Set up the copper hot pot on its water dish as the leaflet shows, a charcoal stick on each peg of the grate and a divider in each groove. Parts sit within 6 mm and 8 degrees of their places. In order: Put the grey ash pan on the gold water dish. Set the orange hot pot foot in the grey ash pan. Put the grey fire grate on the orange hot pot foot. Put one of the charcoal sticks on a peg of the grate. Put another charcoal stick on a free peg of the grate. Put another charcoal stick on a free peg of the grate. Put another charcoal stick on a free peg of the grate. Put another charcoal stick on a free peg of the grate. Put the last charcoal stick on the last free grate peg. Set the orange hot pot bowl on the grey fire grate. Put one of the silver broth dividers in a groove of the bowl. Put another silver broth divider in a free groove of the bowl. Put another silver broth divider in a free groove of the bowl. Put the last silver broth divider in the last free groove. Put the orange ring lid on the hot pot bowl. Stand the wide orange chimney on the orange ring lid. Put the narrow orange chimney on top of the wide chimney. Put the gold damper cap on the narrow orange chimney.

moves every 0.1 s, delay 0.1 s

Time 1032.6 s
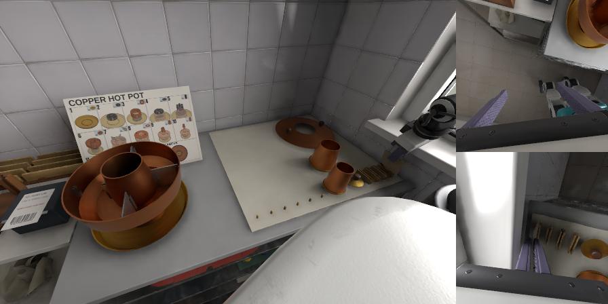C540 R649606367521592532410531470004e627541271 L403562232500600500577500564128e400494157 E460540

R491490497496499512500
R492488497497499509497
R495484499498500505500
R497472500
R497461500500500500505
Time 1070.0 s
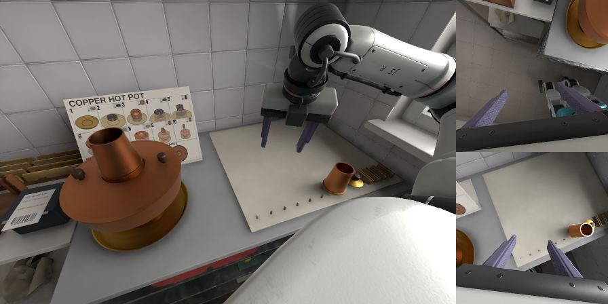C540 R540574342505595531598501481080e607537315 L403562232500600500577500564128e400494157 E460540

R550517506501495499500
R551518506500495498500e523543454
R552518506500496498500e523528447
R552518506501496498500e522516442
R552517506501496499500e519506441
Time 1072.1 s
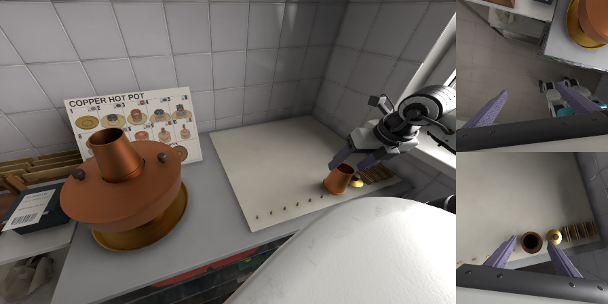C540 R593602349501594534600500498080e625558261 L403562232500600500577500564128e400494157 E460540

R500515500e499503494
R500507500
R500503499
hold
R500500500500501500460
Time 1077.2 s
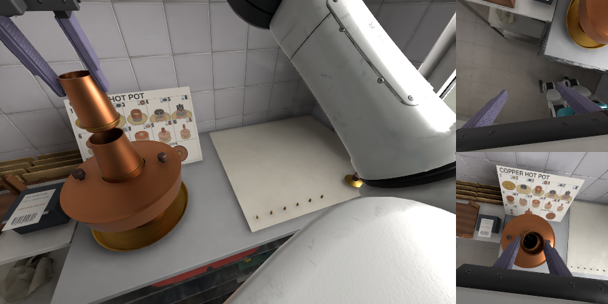C540 R432531329490594533595499531057e510493311 L403562232500600500577500564128e400494157 E460540

hold
hold
R500500500
R500501500
R500505501
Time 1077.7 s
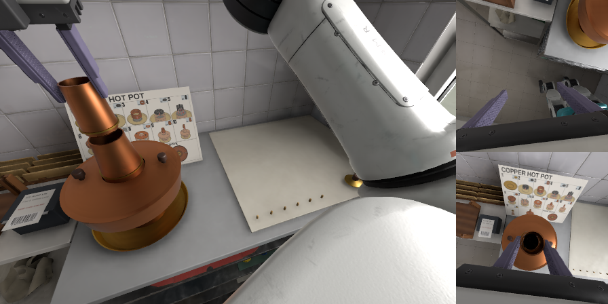C540 R432533329489594533595500532057e510493312 L403562232500600500577500564128e400494157 E460540

R500510500
R500512500
R500512500
R500510500
R500508500
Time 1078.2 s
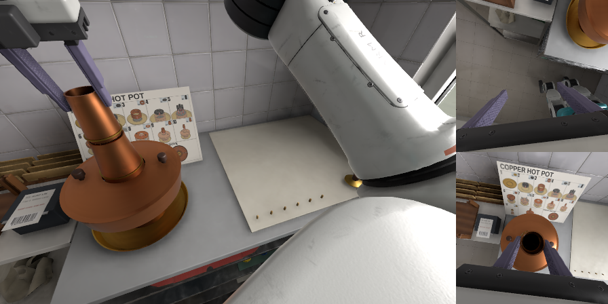C540 R432538330489594533595500532057e511495314 L403562232500600500577500564128e400494157 E460540

hold
R501501500
hold
hold
R500501500500500499513
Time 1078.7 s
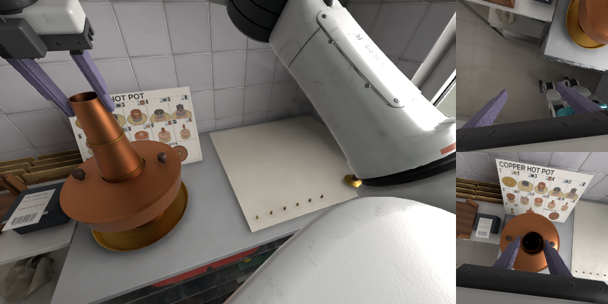C540 R432540330489594533595500532057e512496315 L403562232500600500577500564128e400494157 E460540

hold
hold
R500501500500500500500
hold
hold
R500492500
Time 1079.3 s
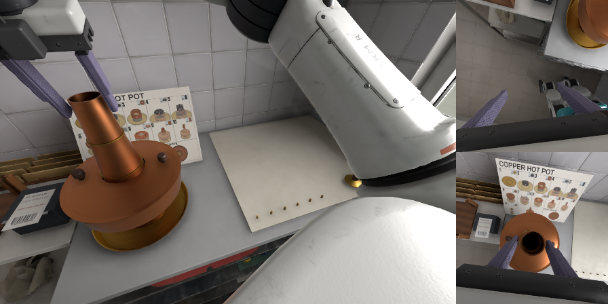C540 R432540330489594533595500532070e512496315 L403562232500600500577500564128e400494157 E460540

R500484500
R500475499
R503469500500500500474
R513468502
R525473504e520485501
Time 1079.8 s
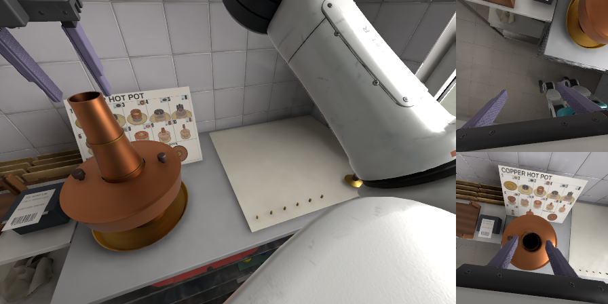C540 R433528330489594533595500532070e512491311 L403562232500600500577500564128e400494157 E460540

R539487506500503500500e537483509
R550502507500507500500e548489516
R554514508500508500500e551498521
R552520508500507499500
R551523507500506499500
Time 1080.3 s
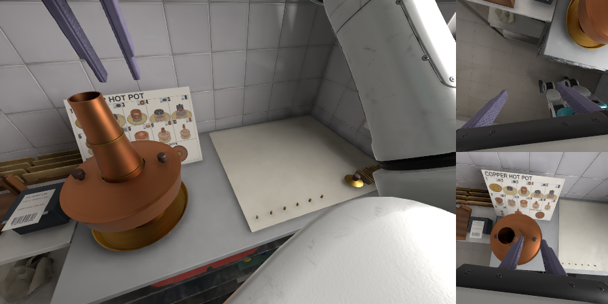C540 R457527333491593535597501523044e536488320 L402562232500600500577500564128e400494157 E460540

R550525506500506499500
R550526507500506499500
R550526507500506499500
R550526507500506499500e545517507
R550526507500506499500e545519503
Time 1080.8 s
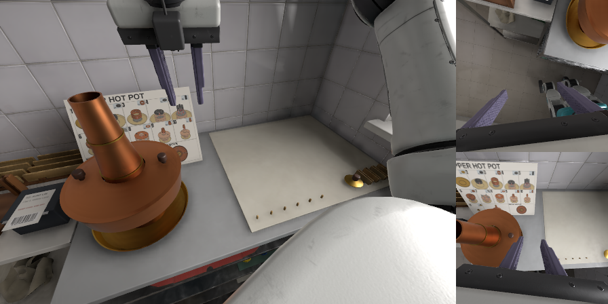C540 R484541337495593537599500513044e562496327 L403562232500600500577500564128e400494157 E460540

R549525507500506500500
R549525507500506500500
R550526507500506499500
R550526507500506499500
R549525506500505499500
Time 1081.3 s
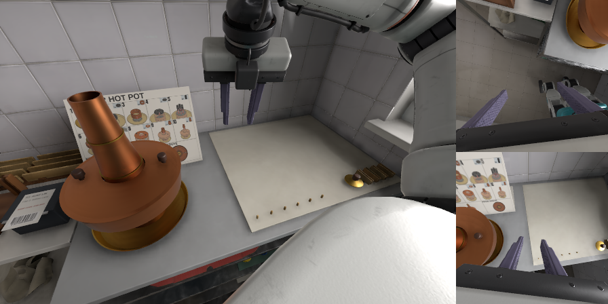C540 R511555341499592538600501502044e586512326 L402562232500600500577500564128e400494157 E460540

R549525506500505499500
R550526507501506499500
R550526507501506499500
R549526506500506499500
R549525506500506499500
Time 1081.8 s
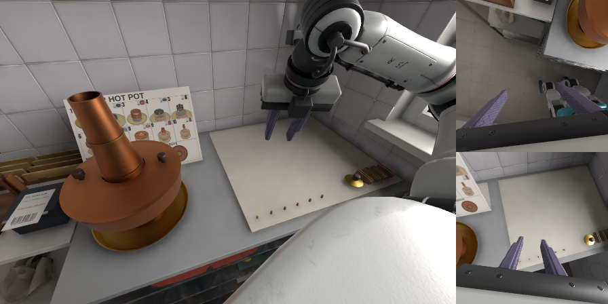C540 R538569344502592539600501492044e608537314 L402562232500600500577500564128e400494157 E460540

R549525507501506499500
R549526507501506499500e524537455
R550526507501505499500e524525447
R550525507501505499500e522512444
R550525507501506499500e519500444
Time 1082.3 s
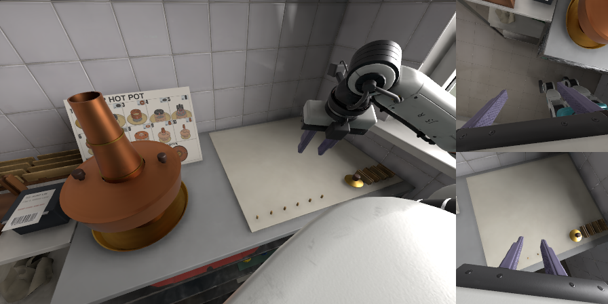C540 R565583348507592539598501482044e621555288 L402562232500600500577500564128e400494157 E460540

R550525507501506499500e515492447
R550524507501506499500
R550524508501506499500
R550525508501505500500
R549526507501505500500e499508472
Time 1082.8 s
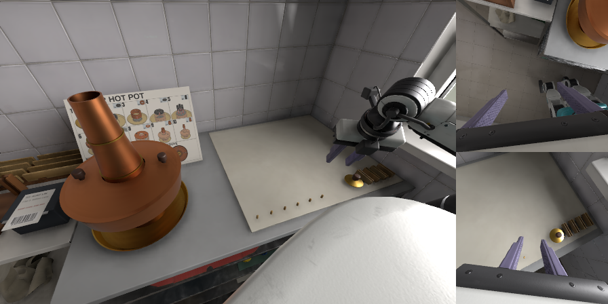C540 R592597352512591539596500471044e626554264 L403562232500600500577500564128e400494157 E460540

R546524506501505500500e498509478
R542522506501505500500e498506485
R531516504501504499500e499503490
R519510503e499503495
R509504502
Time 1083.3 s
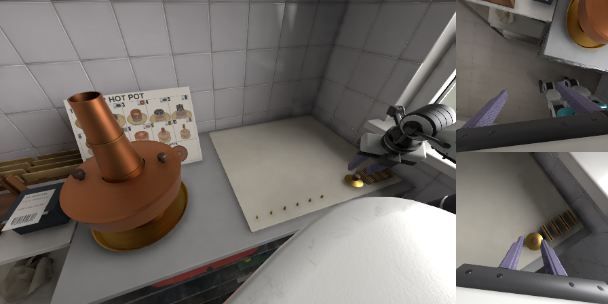C540 R613608354515591539593500464044e625557257 L402562232500600500577500564128e400494157 E460540

R503501501500501500500
hold
hold
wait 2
R499500500
hold
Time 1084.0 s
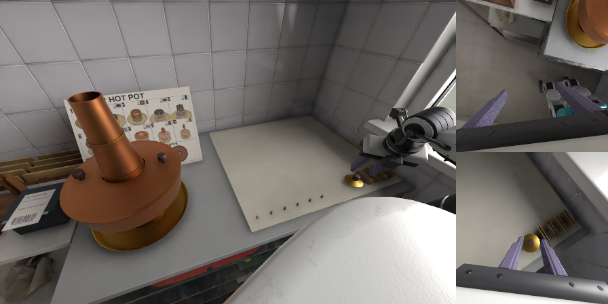C540 R615609355515591539593500463044e625557257 L403562232500600500577500564128e400494157 E460540

hold
hold
R500505501
R500511501501500500500
R500518501
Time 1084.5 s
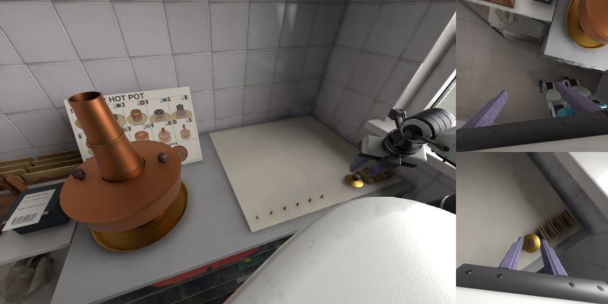C540 R615611355516591539593500463044e625557257 L403562232500600500577500564128e400494157 E460540

R499522500
R500518500e501495499
R500512500e502491500
R500506500
hold
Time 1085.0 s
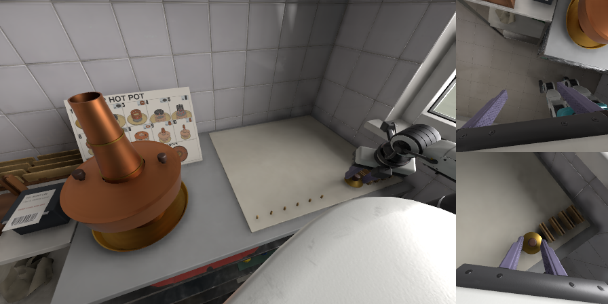C540 R614619355516590540593500463044e625556256 L402562232500600500577500564128e400494157 E460540

hold
R500499500500500500460
R500500500500500500460
R500500500500500500460
hold
R500500500500500500464
hold
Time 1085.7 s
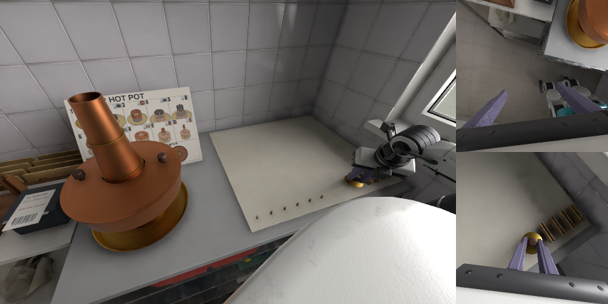C540 R615619355516590540593500463021e625555256 L403562232500600500577500564128e400494157 E460540

hold
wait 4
R498495500
R494489499
R484482498
R472476497500499500500e501498508
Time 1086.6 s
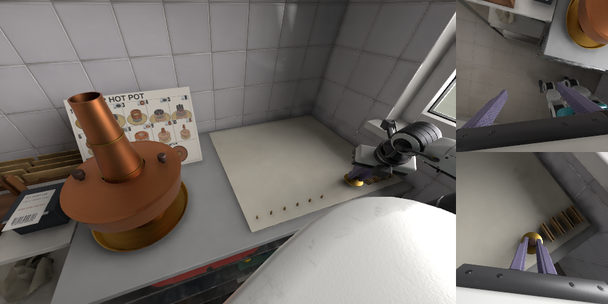C540 R611615355516590540593500463020e625554257 L402562232500600500577500564128e400494157 E460540

R462473496500495500500e501498510
R456473495500491500500e501497512
R454473494500490500500e501495516
R453473494500490501500e500495521
R453473494499491501500e500494527
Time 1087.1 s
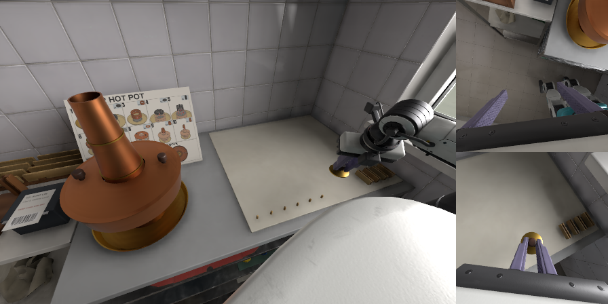C540 R588600352510590542597500477020e626552265 L402562232500600500577500564128e400494157 E460540

R452473494499492500500e499494535
R452474494500492500500e495493540
R453474494500493500500e493492543
R453474495500493501500e489489546
R453474494500492501500e485488548
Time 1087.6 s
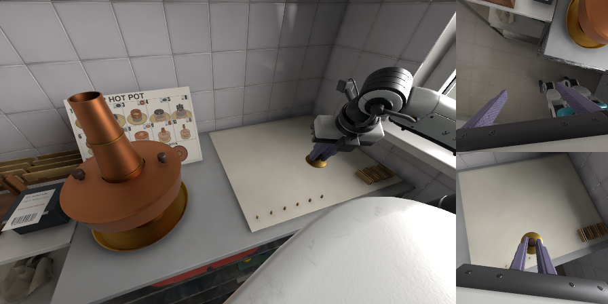C540 R562586348504591542600500491020e623547286 L402562232500600500577500564128e400494157 E460540

R452474494500492501500
R452474494500492500500
R453473494500493500500
R453474494500493500500
R453474494500492501500
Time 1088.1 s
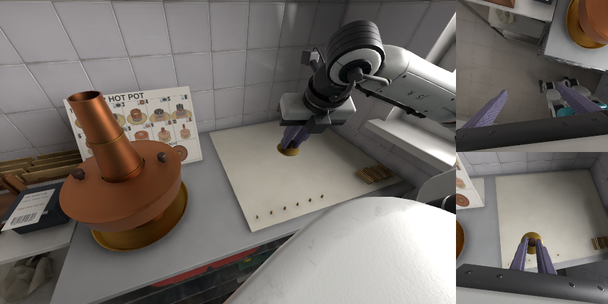C540 R539572345499590543600500503020e612539309 L403562232500600500577500564128e400494157 E460540

R453474494500492501500
R453474494500493501500e458473531
R452474494500493500500
R452473493500492500500
R453474493500492501500e460470513
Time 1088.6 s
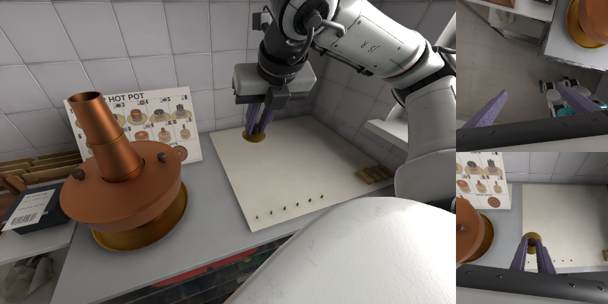C540 R511557341493591541598500519020e584523331 L402562232500600500577500564128e400494157 E460540

R453474494500492501500e465462504
R453473494500492501500e466460499
R453473493501493501500e464466498
R453474493501493501500e461474498
R453474493500492501500e462475494
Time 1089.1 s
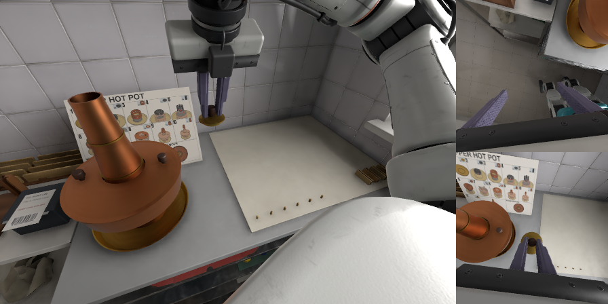C540 R485543337487591540595500532020e563504331 L403562232500600500577500564128e400494157 E460540

R453473494500492501500e464473489
R454473494501492501500e463477488
R453474493501492501500e461483489
R452474493500492501500e459486488
R452476494500491501500e459488486
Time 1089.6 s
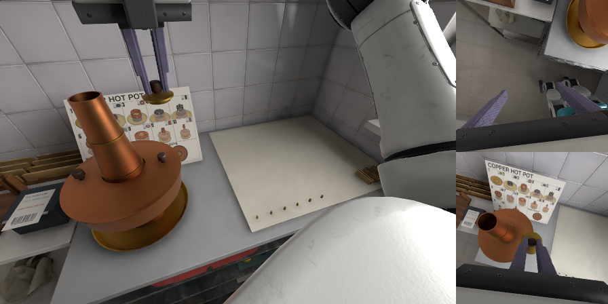C540 R460528334481591537589500545020e541493325 L402562232500600500577500564128e400494157 E460540

R451478493501490501500
R451481493501489501500
R454489494501490501500
R461498495501493501500
R475507497501495501500
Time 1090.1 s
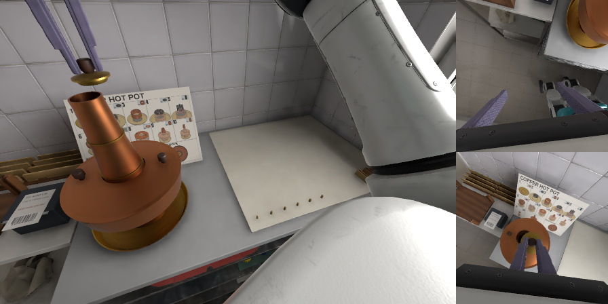C540 R435521330475591533580500560020e520490316 L403562232500600500577500564128e400494157 E460540

R489511499
R497508500500498501500
hold
hold
R501503500
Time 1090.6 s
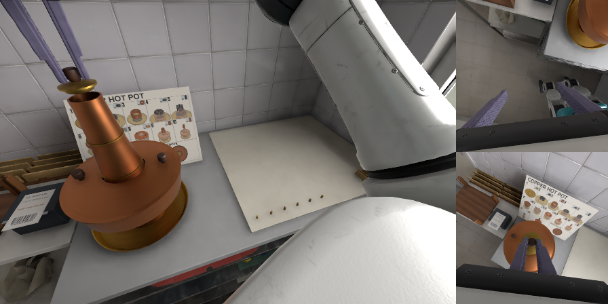C540 R432524330473590533578501563020e519492317 L403562232500600500577500564128e400494157 E460540

R501507500
R501509500
R501509500
R500508500500500499500
R500507500
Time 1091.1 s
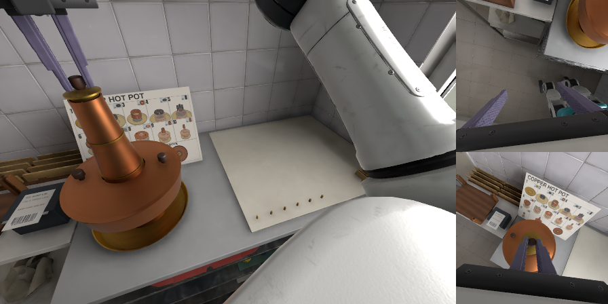C540 R432528330473591533578500563020e519494318 L402562232500600500577500564128e400494157 E460540

hold
hold
hold
R500500500500500500514
hold
hold
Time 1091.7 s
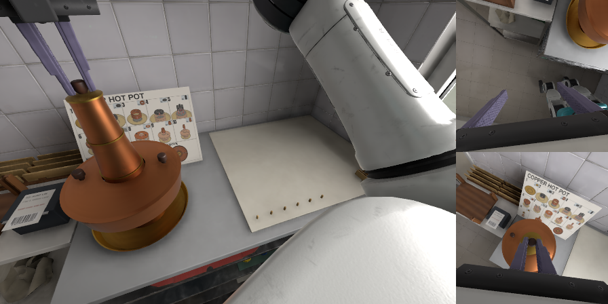C540 R432529330473591533578500563029e520494319 L403562232500600500577500564128e400494157 E460540

hold
hold
hold
R501495498
R503489496
R507482493
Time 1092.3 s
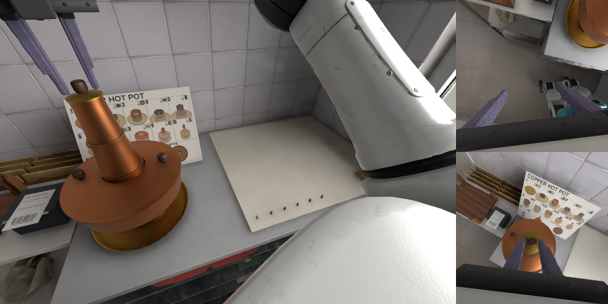C540 R433527329473591533578500563034e520493318 L403562232500600500577500564128e400494157 E460540

R513478492500500500536
R523480495
R534486499
R542492502
R546495504
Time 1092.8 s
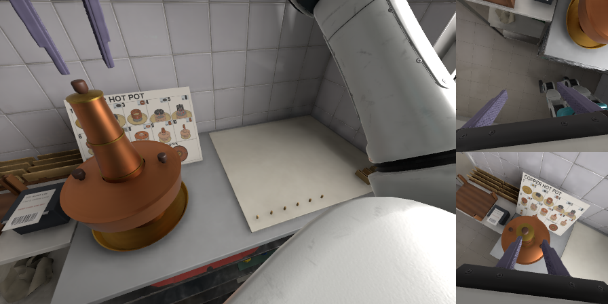C540 R447518327473590533578500563071e531490320 L403562232500600500577500564128e400494157 E460540

R545496503e541498507
R540497502e540494501
R529498502e529496499
R517499502
R507500501
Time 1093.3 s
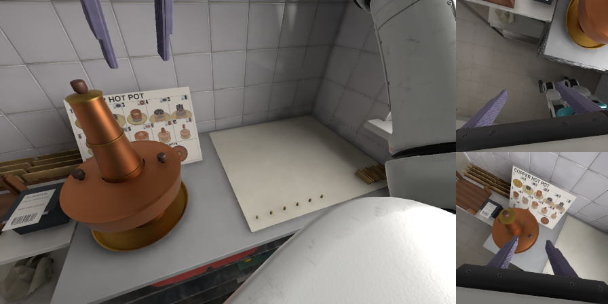C540 R465517328473590533578501563070e549489322 L402562232500600500577500564128e400494157 E460540

R502500500
hold
hold
hold
hold
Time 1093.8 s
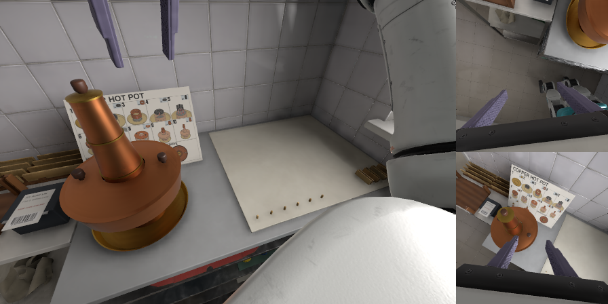C540 R466516328473591533578500563070e549489322 L402562232500600500577500564128e400494157 E460540

hold
hold
hold
hold
hold
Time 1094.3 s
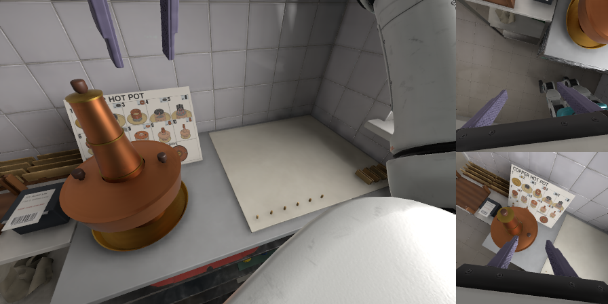C540 R466516328473591533578500563070e549489322 L402562232500600500577500564128e400494157 E460540

done
